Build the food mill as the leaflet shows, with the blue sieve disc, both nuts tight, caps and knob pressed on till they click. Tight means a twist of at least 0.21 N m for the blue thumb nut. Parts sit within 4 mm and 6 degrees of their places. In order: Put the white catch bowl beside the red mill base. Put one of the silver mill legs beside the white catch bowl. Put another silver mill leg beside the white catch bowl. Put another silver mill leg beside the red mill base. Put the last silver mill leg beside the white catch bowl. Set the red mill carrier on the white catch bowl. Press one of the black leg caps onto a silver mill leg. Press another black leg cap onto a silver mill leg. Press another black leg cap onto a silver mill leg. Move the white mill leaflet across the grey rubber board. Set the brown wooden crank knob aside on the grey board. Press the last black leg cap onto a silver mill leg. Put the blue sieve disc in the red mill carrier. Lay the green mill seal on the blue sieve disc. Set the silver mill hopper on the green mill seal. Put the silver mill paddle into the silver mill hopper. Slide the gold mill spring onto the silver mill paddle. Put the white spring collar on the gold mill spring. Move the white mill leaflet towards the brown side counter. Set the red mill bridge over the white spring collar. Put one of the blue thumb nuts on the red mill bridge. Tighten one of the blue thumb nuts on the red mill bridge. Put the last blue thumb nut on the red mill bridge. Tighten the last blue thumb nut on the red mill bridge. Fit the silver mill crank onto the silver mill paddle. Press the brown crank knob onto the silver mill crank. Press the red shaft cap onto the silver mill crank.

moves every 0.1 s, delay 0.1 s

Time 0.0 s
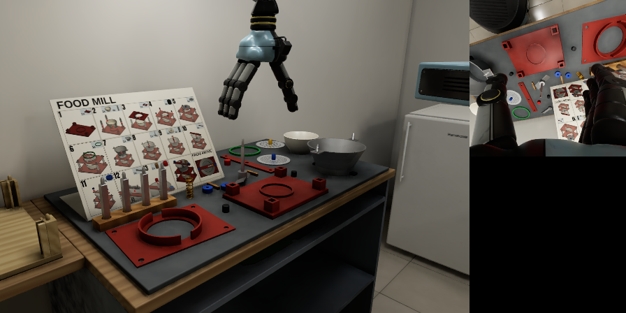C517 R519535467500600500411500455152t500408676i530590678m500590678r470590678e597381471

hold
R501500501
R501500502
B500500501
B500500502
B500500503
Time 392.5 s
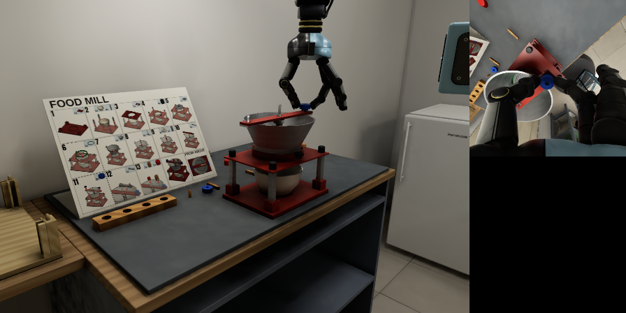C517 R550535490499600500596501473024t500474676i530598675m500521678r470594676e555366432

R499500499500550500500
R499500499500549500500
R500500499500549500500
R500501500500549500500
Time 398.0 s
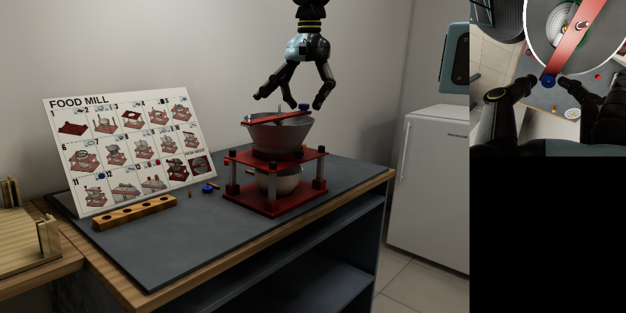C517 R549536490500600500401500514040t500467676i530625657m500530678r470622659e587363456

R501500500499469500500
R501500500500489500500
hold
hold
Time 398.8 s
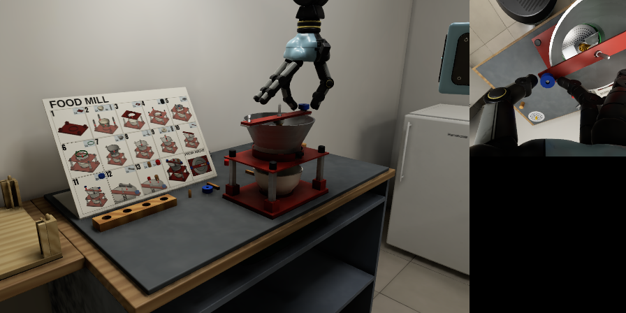C517 R549536490500600500403500476036t500469676i530625657m500528678r470622660e590363459

Rt500506500m500494500
R500500500500504500500t500501500m500494500
R500500500500523500500t500502499m500498499
R500500500500543500500t500505498i500498501m500493497r500502498
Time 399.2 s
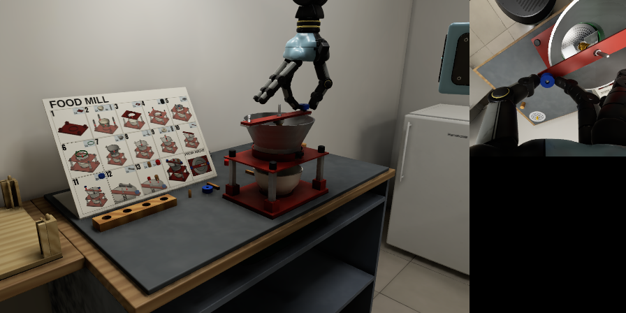C517 R549535491500600500401500483027t500473677i530625657m500523679r470621660e589363458

R500500500500553500500t500509497i500494505m500489496r500498501
R501500500500555500500t500511497i500493506m500486495r500494504
R501500500500554500500t500510497i500492506r500493505
R501500500500554500500i500492506r500495503
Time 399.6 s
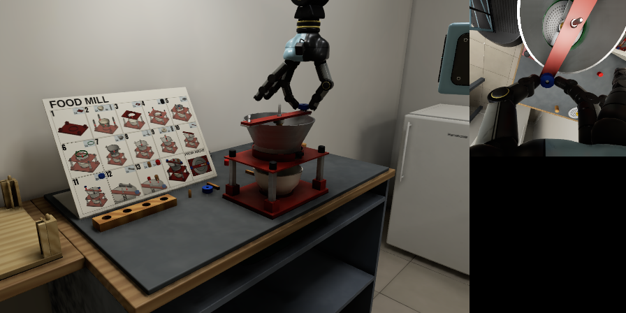C517 R549536491500600500419500558024t500474676i530619662m500522678r470613667e581362452

R500500500500555500500i500492506r500498501
R500499500500555500500i500492505r500501499
R501499500500554500500i500492505r500503498
R501500499500554500500i500492505
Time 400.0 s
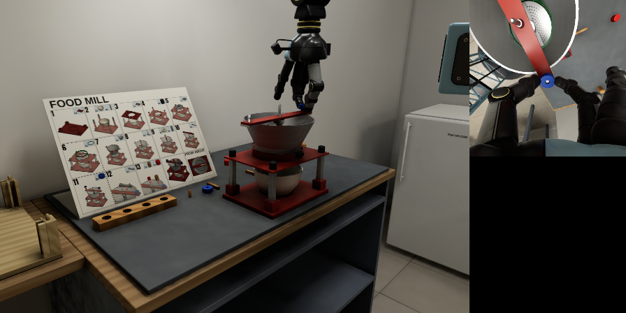C517 R549536491500600499479501598024t500474676i530611668m500522678r470604673e575362448

R501500499501554500500i500492505
R500500500501554500500i500492505
R500499500500554500500e482503487
R500499500500554500500
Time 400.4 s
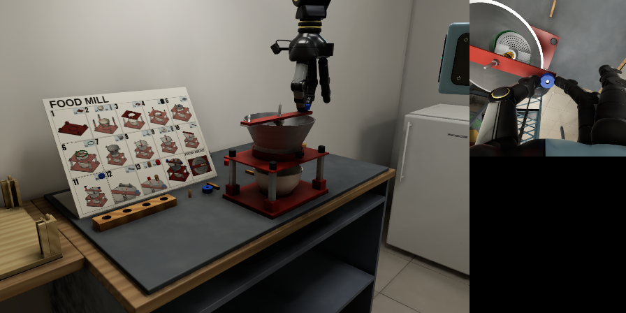C517 R549536490500600500566500575024t500475676i530600674m500522678r470605672e565364440

R500500500500554500500
R500500499500554500500
R500500499500554500500
R499499499501553500500
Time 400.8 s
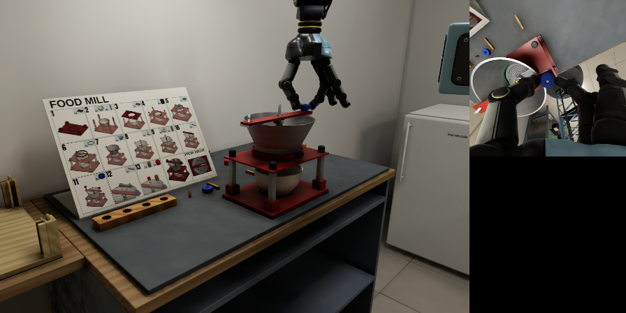C517 R549536490500600500600500503024t500474676i530598676m500522678r470605672e556366434

R499499499501551500500
R499500499500549500500
R500500499500549500500
R500500500500550500500e480510486
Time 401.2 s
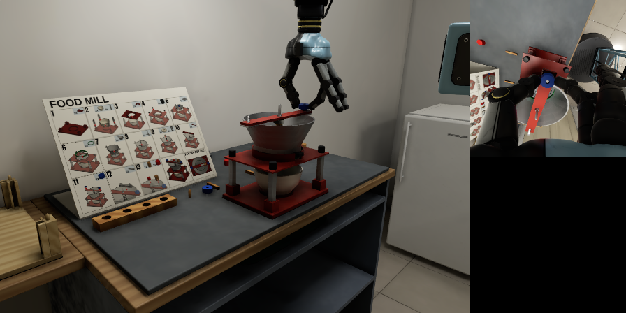C517 R549536490500600500573500432024t500474676i530598676m500522678r470605672e546370426

R499500499500549500500
R499500500500548500500
R499500500501541500500
R499500499501523500500
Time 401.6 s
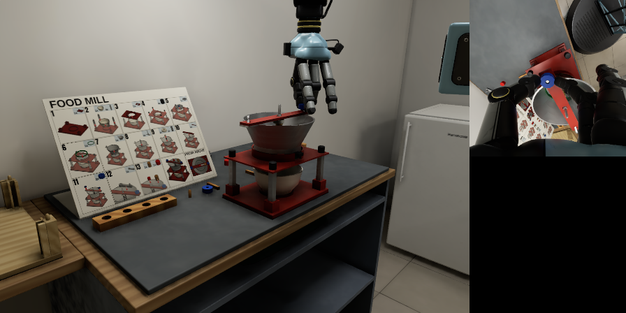C517 R549536490500600500509500400024t500474676i530598676m500522678r470605672e537375420

R500500499500507500500
hold
hold
hold
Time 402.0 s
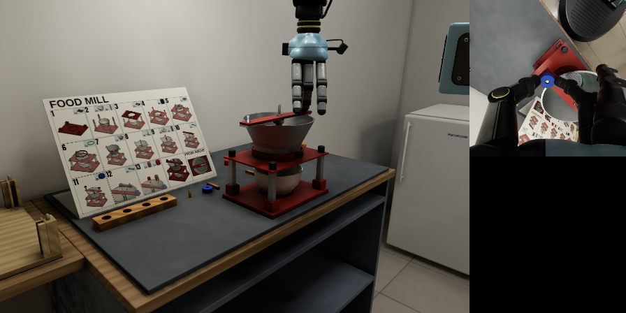C517 R549536490500600500496500400024t500474676i530598676m500522678r470605672e537376419

Rt500506498m500491497r500502499
Rt500501500m500498500r500501500
Rt500499500m500501500
hold
Rt500500499m500501500
Rt500499500m500501500
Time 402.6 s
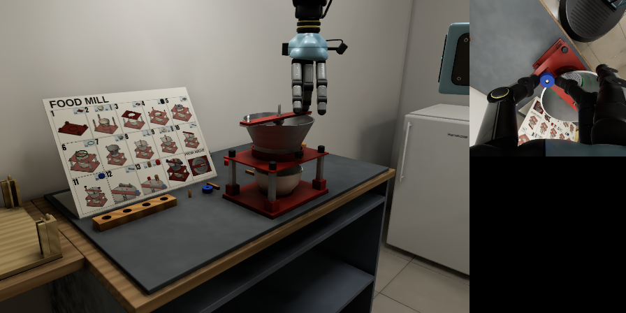C517 R549536490500600500496500400028t500472676i530598676m500523678r470604673e537376419

Rt500497500i500502499m500504500r500502499
Rt500496500m500505500
hold
Rt500499500i500509495r500507495
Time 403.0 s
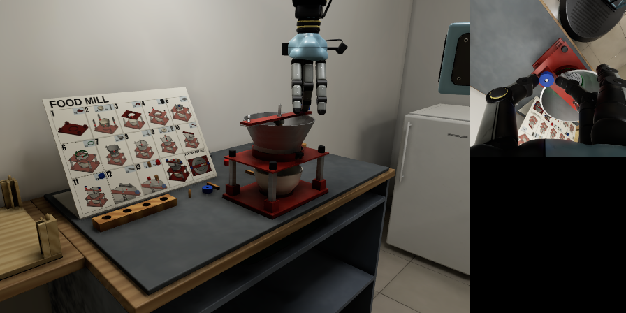C517 R548536490500600500496500400034t500469676i530599675m500527678r470606672e537376419

Ri500514491r500510493
Ri500518488
R501499500500494500500i500516488r500510493
R501499501500476500500i500511491r500507494
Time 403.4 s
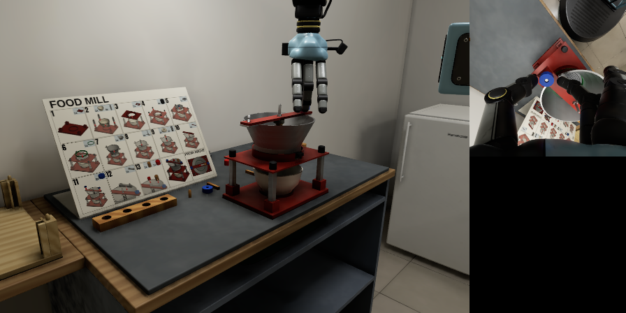C517 R549536490500600500497500400036t500469676i530615665m500528678r470615665e537375419

R501499501500460500500i500507494
R501499501500453500500r500505496
R500500500500451500500
R500500500500450500500
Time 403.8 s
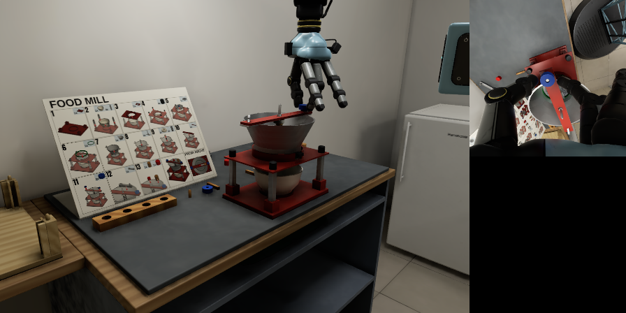C517 R549535490500600500554500416036t500469676i530624657m500529678r470619662e546370426

R501500500500450499500r500505496
R501499500500450499500r500504496
R500500500500449500500
R500500500499448500500
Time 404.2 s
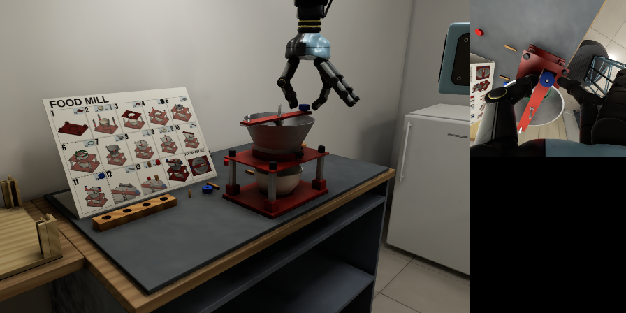C517 R549535490500600500595500468036t500469676i530624657m500529678r470623659e553367430

R501500501499447500500
R500499501500446500500
R501500500500446500500
R501500499500446500500
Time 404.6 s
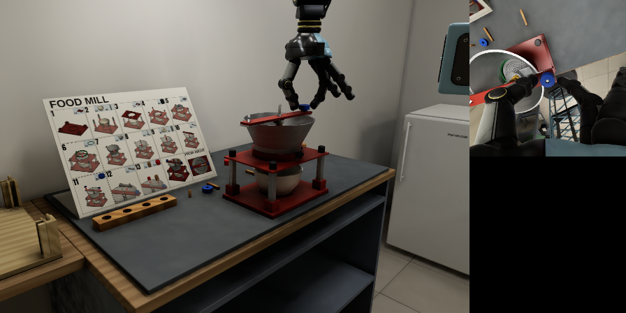C517 R549535490500600500583500556036t500469676i530624657m500529678r470625657e564364439

R500500500500446500500
R500499500499446500500
R500500500499446500500
R500500501500446500500
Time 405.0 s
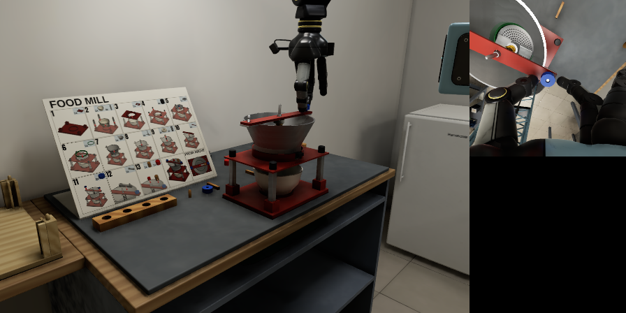C517 R549535490500600500525500597036t500469676i530624657m500529678r470625657e571362444

R500500500500446500500
R500500500500446500500
R500500500500446500500
R500500500500446500500
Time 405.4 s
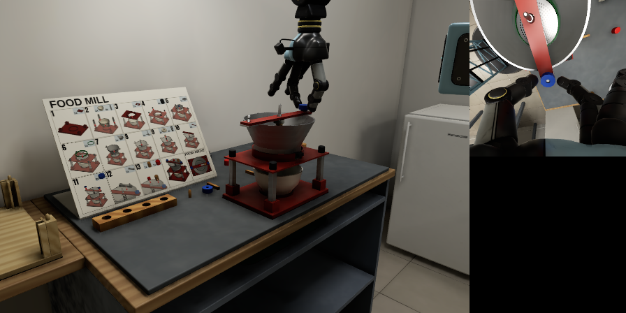C517 R549535490500600500437500578036t500469676i530624657m500529678r470625657e580362451

R500501500500446500500
R500502500499446500500
R500501501499446499500
R500500501500456500500
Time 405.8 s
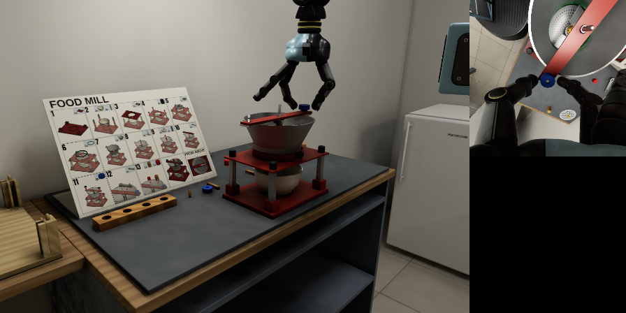C517 R549536490500600500400500506036t500469676i530624657m500529678r470625657e588363457

R500500500500478500500
hold
hold
hold
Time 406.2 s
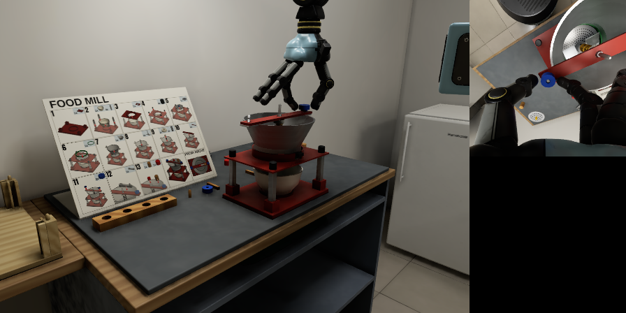C517 R549536491501600500403501475036t500469676i530624657m500529678r470625657e590363459

R500500498t500504500m500496500
R499499498t500506500m500494500
Rt500506500
Rt500506500m500494500
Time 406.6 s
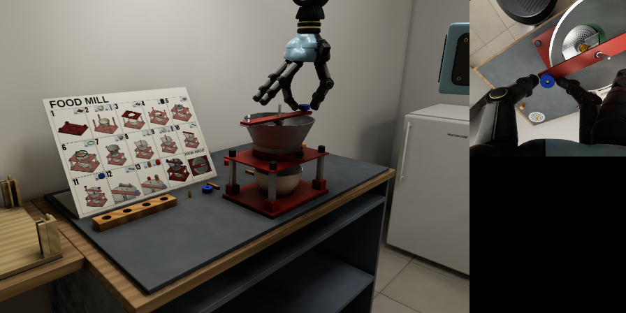C517 R549536490501600500403500476029t500472676i530624657m500525678r470625657e590363458

Rt500501500m500494500
R499500500500505500500t500503498m500495498r500499501
R499500500500523500500t500507497i500497502m500491496r500495505
R500501500500543500500t500511496i500493506m500487494r500493506
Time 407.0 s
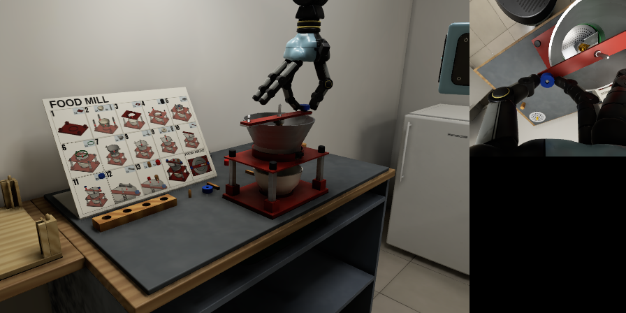C517 R549536490500600500402500479026t500473677i530624657m500522679r470625657e590363458

R500500500500553500500i500493506r500493506
R501499500500555500500i500492506m500488496r500492506
R501499500500554500500i500492506r500492506
R501500500501554500500i500492506r500492506
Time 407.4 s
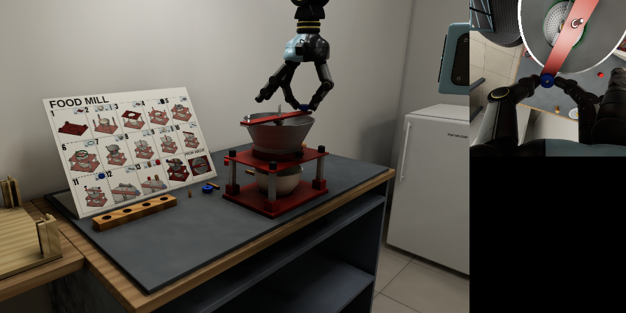C517 R549536490500600499413501550024t500474676i530617664m500522678r470617663e582363453

R500500500501554500500i500492505r500492505
R500499500500554500500i500492505r500492505
R500499500500555500500i500494504r500493504
R500500500500555500500i500493504r500492504
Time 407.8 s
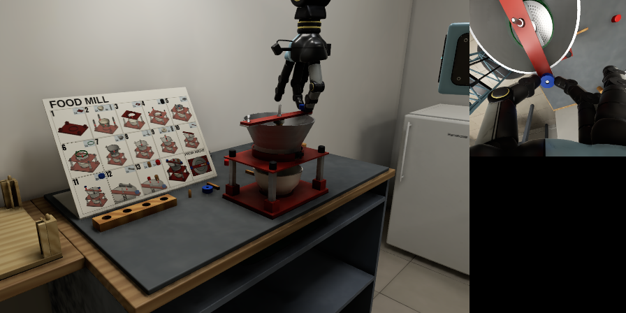C517 R549536490500600499488501599024t500475676i530606671m500522678r470606671e572363446

R501500500500554500500e484501488
R501499500501554500500i500498501r500494503
R500499500501554500500i500498501r500494502
R499499499500554500500
